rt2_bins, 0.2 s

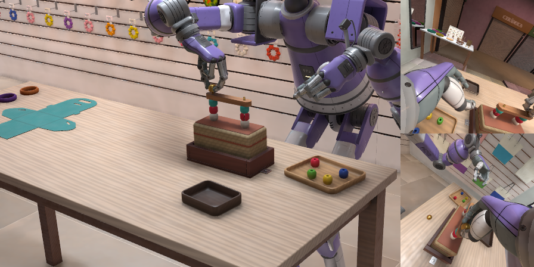R 540 6 210, 0 0 -100, -5 100 0, 15, tips 15 32 124, 24 61 125, 6 62 125, -10 43 56. L 513 259 226, 30 -76 -57, -93 -37 0, 22, tips 15 -21 125, 15 -73 125, 6 -44 74, -10 -40 66. Base. Camera 1856 1077 736, -71 -60 -36, -63 77 -5

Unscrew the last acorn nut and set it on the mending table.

0 128 128 129 128 128 128 255 128 128 128 128 128 128 128 128 128 128 128 128 128 128 128 128 128 128 196 128 128 128 128 128 128 128 128 128 128 128 128 128 128 128
